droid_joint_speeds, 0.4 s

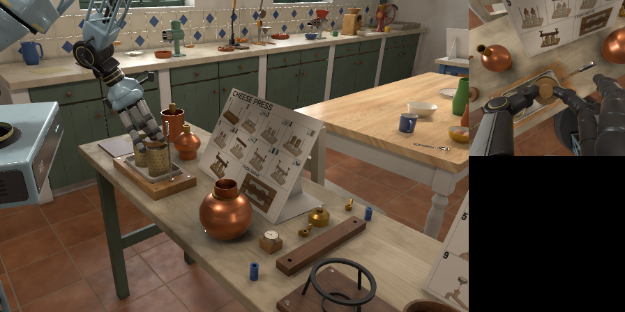R joints -14 46 57 136 86 -63 59, 397 376 180, 49 -7 -87, -13 -99 0, 22, tips 0 -25 175, 30 94 176, 0 20 178, -30 108 170. Torso joints 584. Camera 336 -713 580, 26 87 -42, 96 -28 0

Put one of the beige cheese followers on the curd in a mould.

[-0.06, 0.08, -0.09, -0.02, -0.11, -0.02, 0.07, 0.95, 0.000, 0.000, 0.000, 0.000, 0.000, 0.000, 0.000, 0.000, 0.000, 0.000, 0.000, 0.000, 0.000]
